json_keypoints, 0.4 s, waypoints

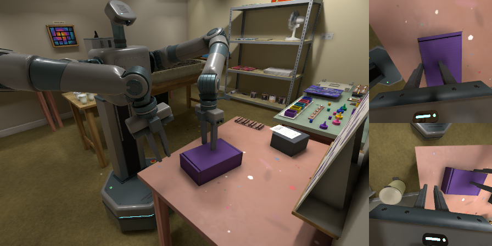R 637 -251 151, 6 20 -98, 26 94 21, 22. L 653 -11 81, 5 -1 -100, 96 -28 5, 50. Base. Camera 1041 -569 524, -61 65 -45, 74 67 -3
{"right": {"points": [630.3, -274.8, 268.7, 631.5, -270.8, 147.0, 642.4, -231.3, 155.6]}, "left": {"points": [647.6, -10.3, 200.5, 687.1, -21.2, 82.3, 619.5, -1.6, 79.0]}, "base": [0.0, 0.0, 0.000]}

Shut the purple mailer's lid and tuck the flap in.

{"right": {"points": [629.8, -274.9, 269.1, 631.0, -270.8, 147.4, 641.9, -231.3, 156.0]}, "left": {"points": [658.3, -14.6, 190.2, 685.6, -22.5, 68.5, 618.2, -2.7, 72.4]}, "base": [-0.1, 0.1, 0.000]}
